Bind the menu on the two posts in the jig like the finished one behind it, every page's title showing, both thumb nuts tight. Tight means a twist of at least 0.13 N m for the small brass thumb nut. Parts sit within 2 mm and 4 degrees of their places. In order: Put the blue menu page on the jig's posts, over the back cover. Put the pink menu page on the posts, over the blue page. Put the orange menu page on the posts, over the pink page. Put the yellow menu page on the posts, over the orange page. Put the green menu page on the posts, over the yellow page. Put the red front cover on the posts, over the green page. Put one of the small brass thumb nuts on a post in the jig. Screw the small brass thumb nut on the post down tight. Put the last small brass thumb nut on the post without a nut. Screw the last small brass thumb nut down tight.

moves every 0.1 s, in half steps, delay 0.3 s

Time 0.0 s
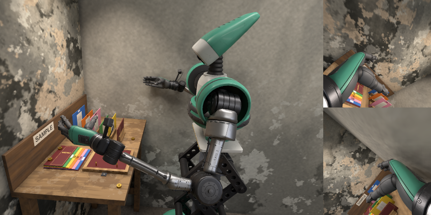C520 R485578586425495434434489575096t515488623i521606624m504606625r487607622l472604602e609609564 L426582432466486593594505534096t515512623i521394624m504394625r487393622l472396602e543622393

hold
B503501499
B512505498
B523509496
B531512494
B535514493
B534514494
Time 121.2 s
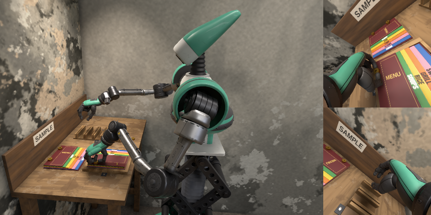C520 R396623528466594495407466487021t515529625i524565625m506565625r490540566l479539560e503594584 L430652458500600499600500495006t518469606i519438607m507457571r490460563l479461557e506618389

L498504501500598500500
L497504499500596500500t504485492m500500497r500499497l500499498
L497504499502596499500
L498504501502598499500
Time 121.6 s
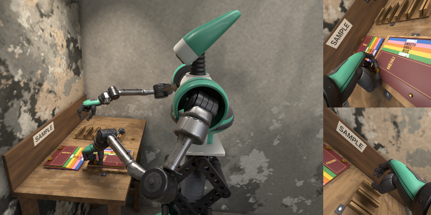C520 R396623528466594495407466487021t515529625i524565625m506565625r490540566l479539560e503594584 L430651458500600500570499428006t516469606i518438608m507457567r490459559l479460554e501607378

L499504503500600500500t500485492m500499498r500499498l500499499
L501504504500600500500
L501502504499600498500
L501502504499602498500
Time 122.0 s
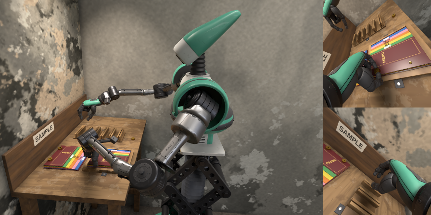C520 R395623528466594495407466487021t515529625i524565625m506565625r490540566l479539560e503594584 L430651458500600500506500400006t520469606i518438608m507457564r490459557l478459552e491603384

L503502503500602500500
L503502503500594500500
L503502503499560498500
hold
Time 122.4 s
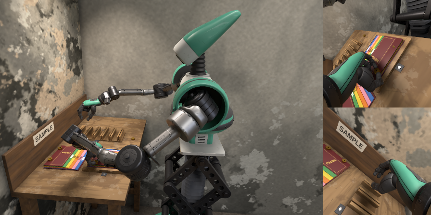C520 R395623528466594495407466487021t515529625i524565625m506565625r490540566l479539560e503594584 L430652458500600500437500423007t520469606i518438608m507456563r490458556l478458551e478598399

hold
hold
L501500502t499492496i502508496
Lt501500500i500501500
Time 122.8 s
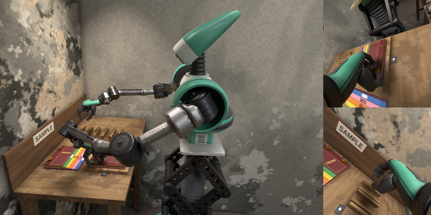C520 R395623528466594495407466487021t515529625i524565625m506565625r490540566l479539560e503594584 L430652459500600501414500449007t520469606i518439608m507456563r490458556l478458551e475596405

L501500502498492501500t500501500i500499500
L501500502500478500500t500502500i500498500
L500500500500446500500t499503501i499497500
L500500500500414500500t499503501i499497500
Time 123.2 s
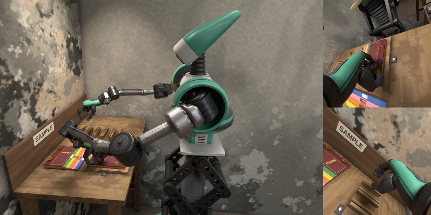C520 R395623528466594495407466487021t515529625i524565625m506565625r490540566l479539560e503594584 L430652459500600500414500449007t521469606i518438608m507456563r490458556l478458551e475596405

L499500498500398500500t499502500
L499500496502396499500t500501499e562522421
L499500496503396501500t499499499m500501503r500501502l500500501
L499500496501394502500m500501506r500503503l500501504
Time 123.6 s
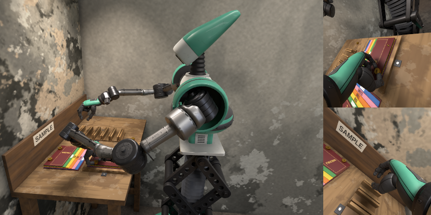C520 R395624528466594495407466487021t515529625i524565625m506565625r490540566l479539560e503594584 L430652459500600499447499415012t520473607i517435608m507456563r490458556l478458551e483602393

L501500497500396500500t498499500m500501507r500501506l500501503
L501500497502400499500m500500506r500500504l501502505
L501500497501400502500m499500505r500500503l501500503
L502498499501400502500r500500502l500500502
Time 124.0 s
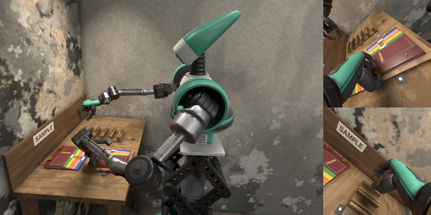C520 R395623528466594495407466487021t515529625i524565625m506565625r490540566l479539560e503594584 L429652458500600499523499403011t519472606i517434608m507457567r490460559l478459554e496604380

L502498499501398502500m500499502r500500502l500500502
L502500499500396500500r500500502
L502498499498394501500r500500502
L503498501498394501500m500500501r500500502
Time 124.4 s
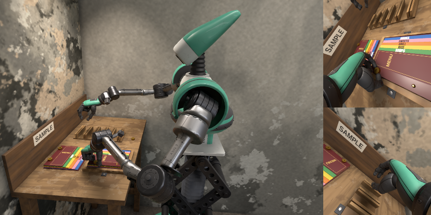C520 R395623528466594495407466487021t515529625i524565625m506565625r490540566l479539560e503594584 L430652457500600500582500443011t518472606i517434608m506457573r490460563l478460557e503610380

L503500501497394499500l501501501
L505500503497394499500
L505500503497394499500
L504500505497402499500
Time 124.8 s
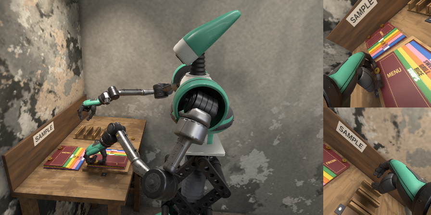C520 R395623528466594495407466487021t515529625i524565625m506565625r490540566l479539560e503594584 L430651457500600501598500518011t518472606i517434608m506456574r490460565l478460559e504621397

L504500505497440497500
L503498503497478497500
hold
L501500497
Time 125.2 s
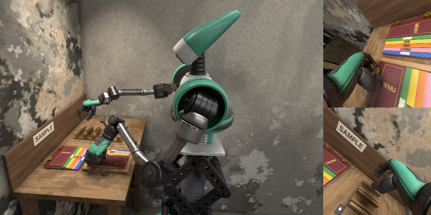C520 R395623528466594495407466487021t515529625i524565625m506565625r490540566l479539560e503594584 L431652458499600501562500578011t518472606i517434608m506457574r490460566l479461560e502624417

hold
hold
Lt500495500i501506500
L500502500500502500500
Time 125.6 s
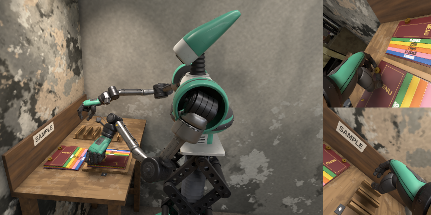C520 R395623528466594495407466487021t515529625i524565625m506565625r490540566l479539560e503594584 L431652458500600500559500581011t518472606i517434608m506457574r490460566l479461560e501624418

Li500501499
Lt499501500i500502499
L500502500500502500500t500496497i501508496m500500498r500500499l500500499
L500502500500508500500t501489494i503515493m500500497r500500497l500500497
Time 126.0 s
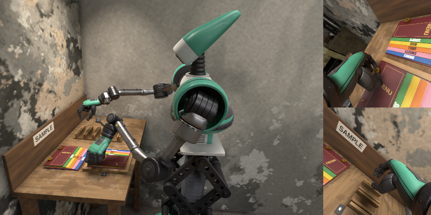C520 R395623528466594495407466487021t515529625i524565625m506565625r490540566l479539560e503594584 L431652458500600500559500581006t518468607i518437609m506457574r490460566l479461560e501624417

L500502500500542500500t502484491i504518489m500500497l501500497e505496452
L500502500500578500500i504517490m500500497r500500497
L498502501500594500500t502483492i504519490m500500497r500500497l501499497
L498502501500596500500m500500497
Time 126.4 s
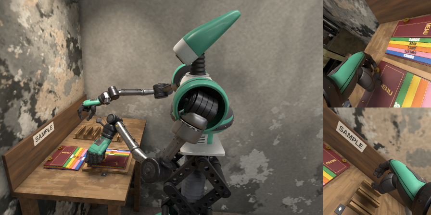C520 R395623528466594495407466487021t515529625i524565625m506565625r490540566l479539560e503594584 L431652457500600500564500577006t518468606i518438608m506456572r490460564l479461558e502624413

L498502501500598500500t501483491m500500497r500500497l500500498e512468403
L499504503500598500500m500500497r500500497l500500498
L499504503502598499500
L499504503502592499500i504518489m500500497r500499498l500499498
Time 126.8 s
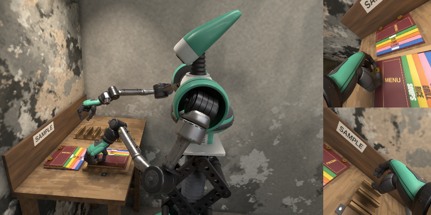C520 R396623528466594495407466487021t515529625i524565625m506565625r490540566l479539560e503594584 L430652457500600499598500519006t519468606i518438608m507456568r490460561l479460555e505619393

L501504502501558502500
hold
L501504504500504500500m500499499r499499499l500499499
hold
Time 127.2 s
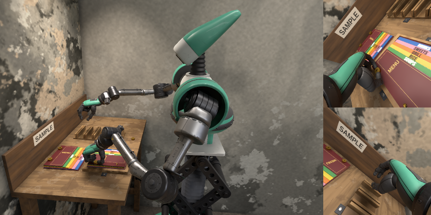C520 R395623528466594495407466487021t515529625i524565625m506565625r490540566l479539560e503594584 L430651457500600500589500453006t520468606i518439608m507456565r491460558l479460552e504611380

hold
L501504504499526498500t499483491m500499499r500498499
L501504504499552498500
L501504504500562500500
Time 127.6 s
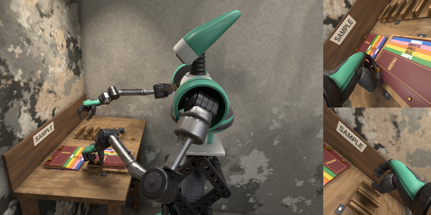C520 R395623528466594495407466487021t515529625i524565625m506565625r490540566l479539560e503594584 L430651457499600500587501450006t520468606i518438608m507455563r490459557l478459551e504611380

L501504504500558500500
L503504503502536499500
L503504503
hold
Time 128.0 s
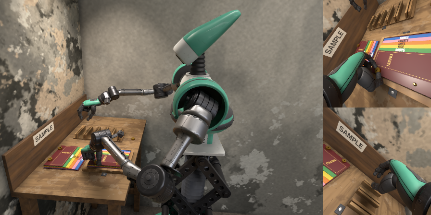C520 R395623528466594495407466487021t515529625i524565625m506565625r490540566l479539560e503594584 L429651457500600500561500420006t520468606i518438608m506455562r490457556l478459551e500606377

hold
L504504505498534501500
L504504505498560501500
L501504504500544500500
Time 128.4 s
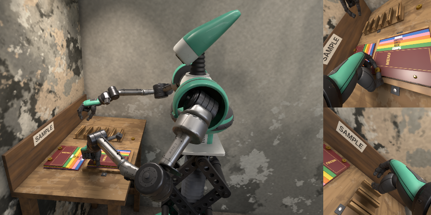C520 R395623528466594495407466487021t515529625i524565625m506565625r490540566l479539560e503594584 L429651457500600501556501417006t521468606i518438609m506455562r490457556l478459551e500605377

L503504503501518497500t496483490i504519488
hold
hold
L503504503498532501500
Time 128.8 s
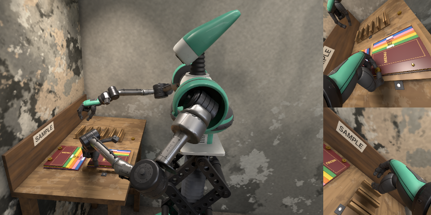C520 R395623528466594495407466487021t515529625i524565625m506565625r490540566l479539560e503594584 L429651458500600500531501405007t522468606i518439609m506455562r490457556l478459551e496603379

L504504505498558501500
L504504505499546498500
hold
hold
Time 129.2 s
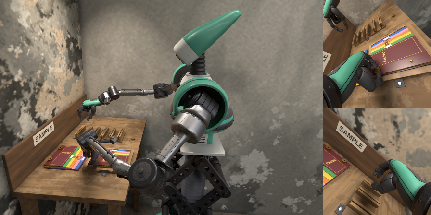C520 R395623528466594495407466487021t515529625i524565625m506565625r490540566l479539560e503594584 L429651458499600500511500401006t520468606i518439608m506455562r490457556l478459551e493603381

L503504501500502500500
hold
L503504501500506500500
L503504503500532500500
L503504503499556498500
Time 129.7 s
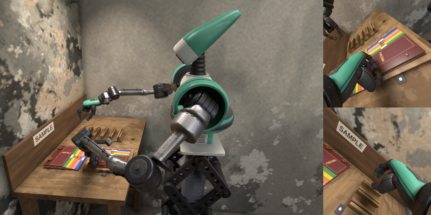C520 R395623528466594495407466487021t515529625i524565625m506565625r490540566l479539560e503594584 L429651458500600500504500400007t521468606i518439609m506455562r490457556l478459551e492603383

L503504503499544498500
hold
hold
hold
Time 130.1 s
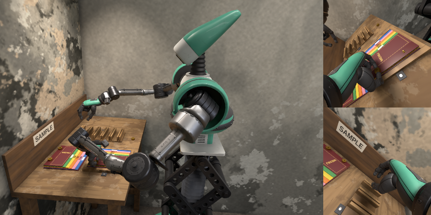C520 R395623528466594495407466487021t515529625i524565625m506565625r490540566l479539560e503594584 L429652458500600500479500402007t521468606i518439609m506455562r490457556l478459551e487602387

L503504501498534501500t495483491
L503504503498560501500
L503504501499546498500
L503504501
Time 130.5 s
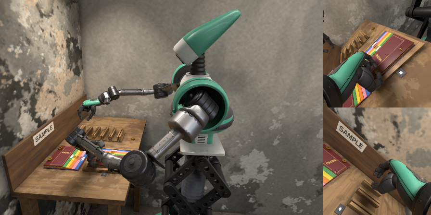C520 R395623528466594495407466487021t515529625i524565625m506565625r490540566l479539560e503594584 L429652458500600501474500403007t521468606i518439609m506455562r490457556l478459551e485601389

hold
hold
L501504502500500500500t497491496i502511495
L501504502500496500500t501500500i500501500
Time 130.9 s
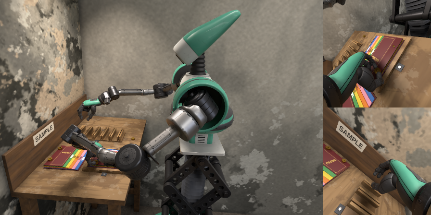C520 R395623528466594495407466487021t515529625i524565625m506565625r490540566l479539560e503594584 L430652459500600500451500413007t521468606i518439609m506455562r490457556l478459551e482600393

L502504499500492500500t500501500i500499500
L502502499499488498500t500502500i500498500
L502500499500486500500t500503501i500498500
L500494500500484500500t500503501i500497500
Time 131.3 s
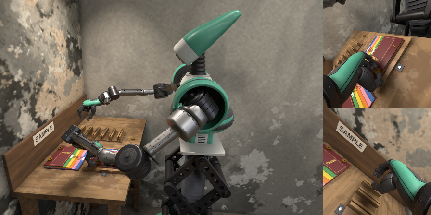C520 R395623528466594495407466487021t515529625i524565625m506565625r490540566l479539560e503594584 L430652459500600500453500412007t522469606i518438609m506455562r490457556l478459551e483600393

L500486500500482500500t498507501i499493499m500501504r500502503l500500502
L501478502500480500500t496504500m500501506r500503504l500501503
L506472511500476500500t496502499i499497499m500500506r500502506l501502506
L512468523500472500500m500500506e510494478
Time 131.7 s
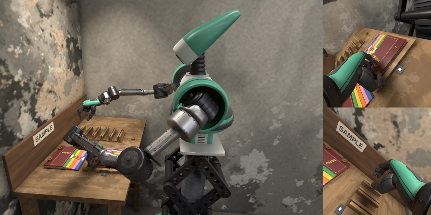C520 R395623528466594495407466487021t515529625i524565625m506565625r490540566l479539560e503594584 L430651459500600500463500407013t522472607i518435609m506455562r490457556l478459551e485601390

L519468538500466500500m500501505l500500503
L523470551500462500500t499500500m500501504r500500502l500500502
L529474564500462500500r500500502l500500502
L535478573500462500500r500500502
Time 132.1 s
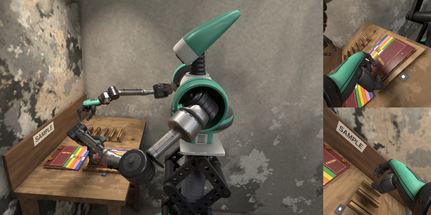C520 R395623528466594495407466487021t515529625i524565625m506565625r490540566l479539560e503594584 L431645462500600500482500402018t518476606i517430608m506456571r490460563l479461557e487600386

L540484582500462500500m500500501r500500502
L541488587500462500500
L543492593502462499500
L544494595503460501500
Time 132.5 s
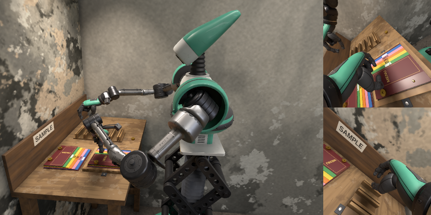C520 R395623528466594495407466487021t515529625i524565625m506565625r490540566l479539560e503594584 L438640476500600499510499401017t517476606i517430608m506456574r490460565l478461559e487603388

L544500595501460502500
L543504593500462500500
L543510591500462500500
L541514587501462502500
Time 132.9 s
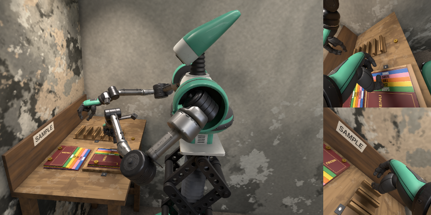C520 R395623528466594495407466487021t515529625i524565625m506565625r490540566l479539560e503594584 L447639497500600500538500408017t517476606i517430608m506456574r490460566l479461559e486609400

L540520582501460502500
L535522575500460500500
L530526566500462500500
L527528556501464502500e515504565
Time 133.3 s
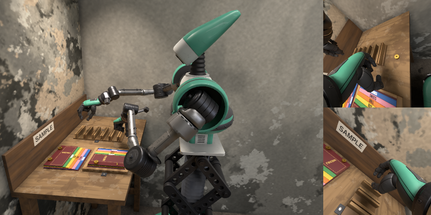C520 R395623528466594495407466487021t515529625i524565625m506565625r490540566l479539560e503594584 L457641516500600500563500422017t517476606i517430608m506456574r490460566l479461559e488615419

L519528540501470502500e498492545
L511520526501478502500e490486528
L506512513e494490515
Le497496503
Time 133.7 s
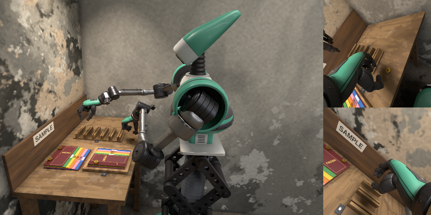C520 R395623528466594495407466487021t515529625i524565625m506565625r490540566l479539560e503594584 L463647530500600500582500442017t517476606i517430608m506456574r490460566l479461559e491616434

L501500497500500500500
L499500498
hold
hold
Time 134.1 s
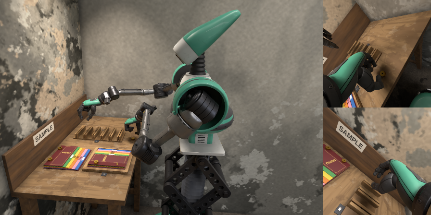C520 R395623528466594495407466487021t515529625i524565625m506565625r490540566l479539560e503594584 L464650532500600500586500448017t517476606i517430608m506456574r490460566l479461559e490615435

hold
L502508499e497498497
L502518499e492494494
L499526498e487490494
L499530498e485488492
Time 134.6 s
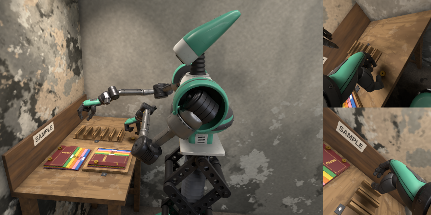C520 R395623528466594495407466487021t515529625i524565625m506565625r490540566l479539560e503594584 L464650532500600500586500448017t517476606i517430608m506456574r490460566l479461559e490614435

L502528499e485488494
L500522500e491490497
L499518498e497496499
L499514498e501502497
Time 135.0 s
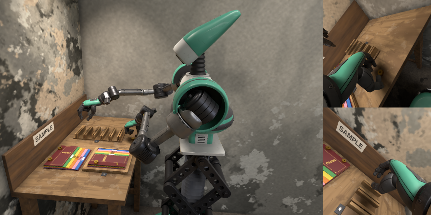C520 R395623528466594495407466487021t515529625i524565625m506565625r490540566l479539560e503594584 L464656532500600500586500448017t517476606i517430608m506456574r490460566l479461559e487612434

L500512500e502504499
L500508500
hold
hold
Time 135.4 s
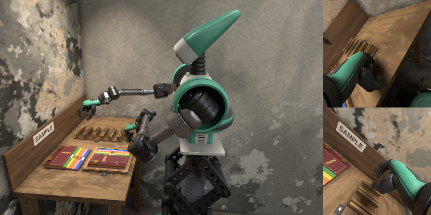C520 R395624528466594495407466487021t515529625i524565625m506565625r490540566l479539560e503594584 L464660532500600500586500449017t517476606i517430608m506456574r490460566l479461559e487612434

hold
L500502500
L500504500
hold
L502504499
